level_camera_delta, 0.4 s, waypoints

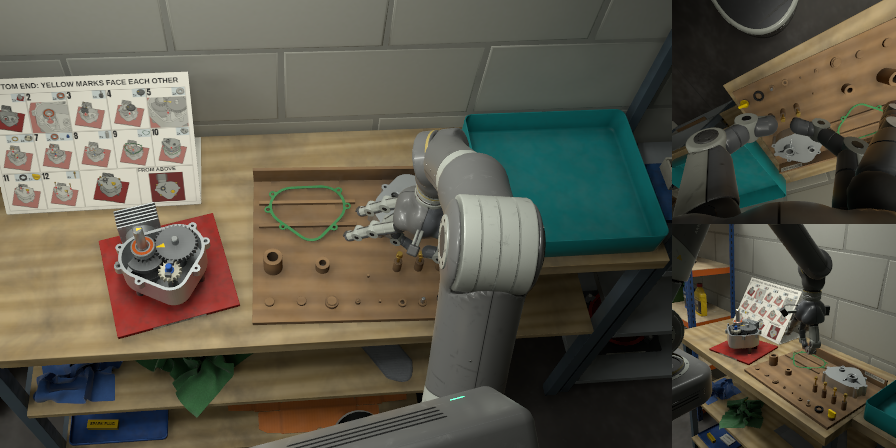R 205 1223 739, -1 100 -1, -92 0 40, 14, tips 0 -20 158, 30 125 157, 0 18 160, -30 125 157. Base. Camera 1441, 4 84 54, 100 -4 0

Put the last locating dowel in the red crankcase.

R535596499500500499501t500499500i500500500m500500500r500500500
